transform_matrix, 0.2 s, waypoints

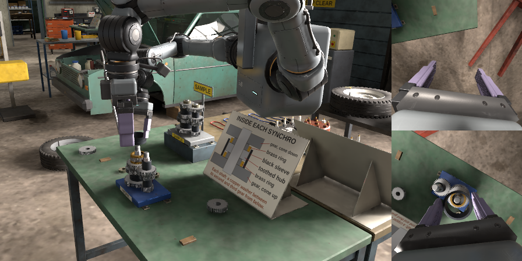R 441 -223 231, 17 30 -94, 87 -49 0, 69. L 500 343 446, 0 0 -100, 0 100 0, 94. Base. Camera 529 1131 732, -22 -92 -34, -97 22 1
right matrix: 0.464 0.869 0.172 0.441 0.817 -0.495 0.296 -0.223 0.342 0.003 -0.940 0.231; gripper: 0.069
left matrix: -1.000 0.000 0.000 0.500 0.000 1.000 0.001 0.343 0.000 0.001 -1.000 0.446; gripper: 0.094
base: 0.000 0.000 0.000

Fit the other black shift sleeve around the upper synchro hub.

right matrix: 0.464 0.869 0.172 0.443 0.816 -0.495 0.297 -0.217 0.343 0.003 -0.939 0.229; gripper: 0.059
left matrix: -1.000 0.000 0.000 0.500 0.000 1.000 0.000 0.343 0.000 0.000 -1.000 0.446
